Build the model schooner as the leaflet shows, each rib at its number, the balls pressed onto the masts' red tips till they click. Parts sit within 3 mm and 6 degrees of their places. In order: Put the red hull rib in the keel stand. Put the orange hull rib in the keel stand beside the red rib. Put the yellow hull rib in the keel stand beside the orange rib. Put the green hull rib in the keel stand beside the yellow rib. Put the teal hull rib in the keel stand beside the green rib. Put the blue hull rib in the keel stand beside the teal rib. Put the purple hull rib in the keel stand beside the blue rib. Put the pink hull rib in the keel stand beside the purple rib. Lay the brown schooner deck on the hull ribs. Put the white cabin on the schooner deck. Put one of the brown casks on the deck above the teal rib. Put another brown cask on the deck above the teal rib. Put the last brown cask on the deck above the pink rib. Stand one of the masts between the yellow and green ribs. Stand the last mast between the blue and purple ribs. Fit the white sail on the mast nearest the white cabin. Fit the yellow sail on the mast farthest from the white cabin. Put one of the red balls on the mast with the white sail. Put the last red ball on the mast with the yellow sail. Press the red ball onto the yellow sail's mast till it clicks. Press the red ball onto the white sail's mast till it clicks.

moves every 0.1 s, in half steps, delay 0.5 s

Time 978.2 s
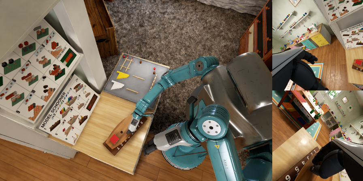C562 R493791328481598500455491411007t516536624i521554623m504561625e558745405 L524649278500600500594500533096t515512623i521394624m504394625e578644237

R500506500
R501510498
R500510500
R500512500
R500516500
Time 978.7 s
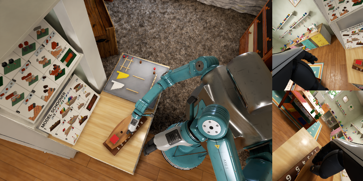C562 R493791328483599500455492411007t516536624i521554623m504561625e557745405 L524649278500600500594500533096t515512623i521394624m504394625e578644237

hold
hold
R499514502
hold
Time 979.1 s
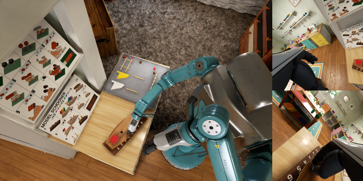C562 R493793328484599500455493411007t516536624i521554623m504561625e557745404 L524649278500600500594500533096t515512623i521394624m504394625e578644237

hold
R499502502
R499492502
R499486502t498505499m501492497
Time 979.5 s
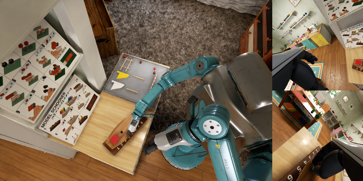C562 R493793328484599500455493411007t515536623i521554623m504561625e557745404 L524649278500600500594500533096t515512623i521394624m504394625e578644237

R499484502
R500490500
Rt499508498m501494498
hold
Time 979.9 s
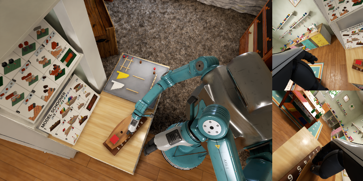C562 R493793328484599501455493411007t516536623i521554623m504561625e557745404 L524649278500600500594500533096t515512623i521394624m504394625e578644236

hold
hold
R501500498
R501502498
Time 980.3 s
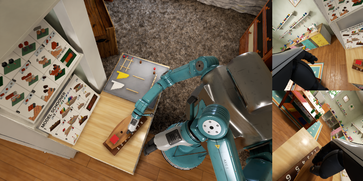C562 R493790328484599500455493411008t515534624i521554623m504560625e556745405 L524649278500600500594500533096t515512623i521394624m504394625e578644237

R501506498
R501508498
R500510500
R500510500
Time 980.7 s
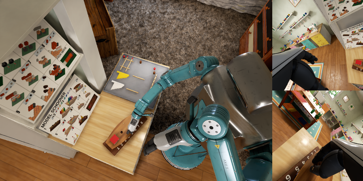C562 R493790328484599500455493411008t515535624i521554623m505561626e556745404 L524649278500600500594500533096t515512623i521394624m504394625e578644237

R500514500
R500516500
hold
hold
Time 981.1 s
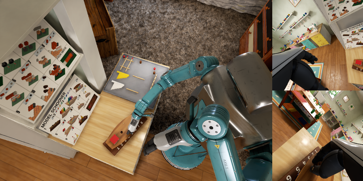C562 R493791328484599500455493411008t515535624i521554623m505561626e557745404 L524649278500600500594500533096t515512623i521394624m504394625e578644237

hold
R499510502
R499506502
R500502500t500507498i500499500m500493496
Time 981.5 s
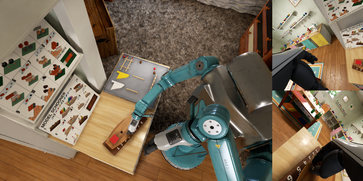C562 R493793328484599500455492411008t515535624i521554623m505561626e557745404 L524649278500600500594500533096t515512623i521394624m504394625e578644237

R500500500
hold
hold
R500500500
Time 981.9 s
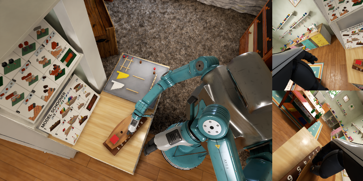C562 R493793328484599500455493411008t515535624i521554623m505561626e557745404 L524649278500600500594500533096t515512623i521394624m504394625e578644236

hold
Rt499506498m500495498
Rt500502499m500498499
Rt500499500i500501500m500501500
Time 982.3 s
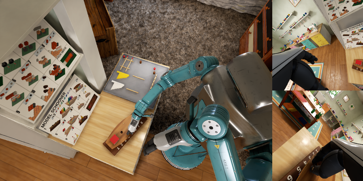C562 R493793328484599500455493411008t516534624i521554623m505560625e557745404 L524649278500600500594500533096t515512623i521394624m504394625e578644237

Rt500499500i500502500m500501500
Rt500498500i500503500m500502500
Rt500497500i500503500m500502500
Rt500493500i500507501m500506500
Rt500492500i500508501
Rt500492500i500508502m500503500
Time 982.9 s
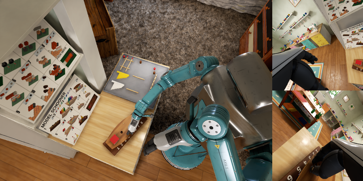C562 R493793328484599500455493411009t516534624i521554623m504561625e557745404 L524649278500600500594500533096t515512623i521394624m504394625e578644237

Rt500494500i500506501
hold
hold
hold
